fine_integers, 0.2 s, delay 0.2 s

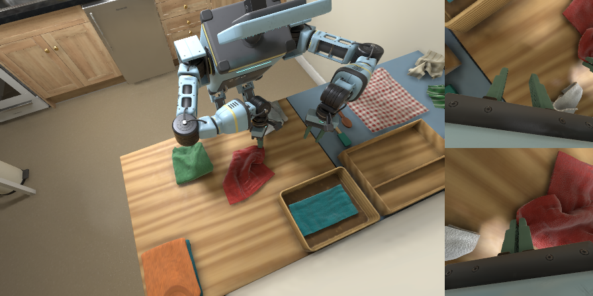R 451 -76 834, 34 -4 -94, 69 -67 28, 3. L 546 104 928, 16 -18 -97, -70 -72 2, 38. Base. Camera 847 -376 1704, -45 13 -88, 36 93 -5
45111,-7576,83386,26880,11774,4505,303,54587,10371,92801,27944,-11312,3338,3822,0,0,0

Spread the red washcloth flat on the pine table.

44883,-8099,84118,26444,12952,6027,497,56571,3543,91055,28256,-9797,3305,3823,-12,-4,1
